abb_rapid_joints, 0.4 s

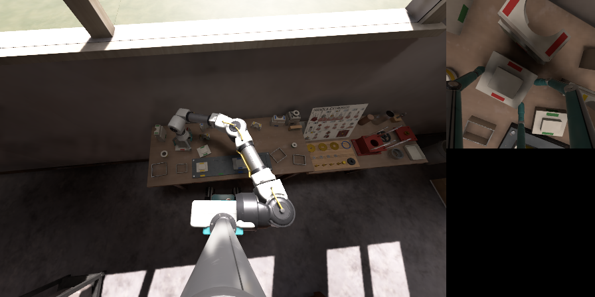R joints 87 -16 -107 54 -84 74 -22, 473 270 29, 0 0 -100, 3 -100 0, 102, tips 0 -95 197, 33 21 200, -33 21 200. Torso joints 401. Base. Camera 47 1 1060, 36 0 -93, 1 -100 0
MoveAbsJ [86.6,-16.1,-107.4,54.1,-83.8,74.4,-21.8], vmax, fine, tool0;
g_MoveTo 102.2;
Set_thumb [0.0,-95.1,197.4];
Set_index [32.8,20.6,199.7];
Set_middle [-32.8,20.6,199.6];
Set_torso [400.9];
Set_base [0.0,0.0,0.0];

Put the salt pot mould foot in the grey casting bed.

MoveAbsJ [94.6,-3.7,-104.5,73.9,-81.9,76.3,-16.1], vmax, fine, tool0;
g_MoveTo 87.7;
Set_thumb [0.0,-72.5,203.1];
Set_index [22.2,5.9,196.7];
Set_middle [-23.0,5.8,196.7];
Set_torso [403.5];
